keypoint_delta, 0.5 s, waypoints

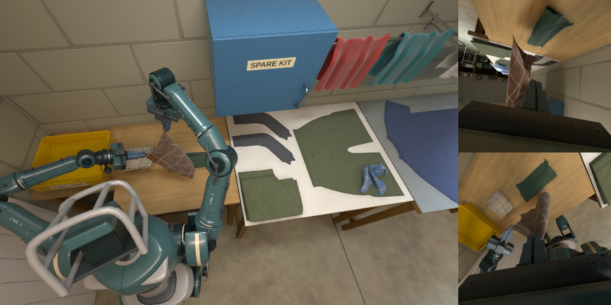R -223 642 466, -16 98 -12, 94 11 -32, 2. L -376 827 447, 81 47 35, -37 -6 93, 2. Base. Camera 1080, 2 87 49, 100 -2 0

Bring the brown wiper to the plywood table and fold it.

R504512495482495499468494492 L462443503480544472474544479
